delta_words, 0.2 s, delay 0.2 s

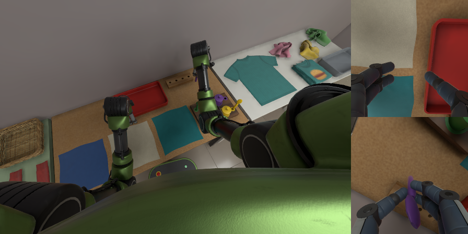R 143 652 610, -1 100 1, -44 0 -90, 2, tips 0 -10 145, 12 10 146, -12 8 146. L -238 643 302, 0 100 0, -34 0 94, 50, tips 0 34 146, 12 -33 146, -12 -33 146. Base. Camera 795, 0 91 42, 100 0 0

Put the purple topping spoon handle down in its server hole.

R right 88 near 13 cw 10 close 2t500508496i500492497m500494497 L right 0 open 1i500500500m500500500 B500500500
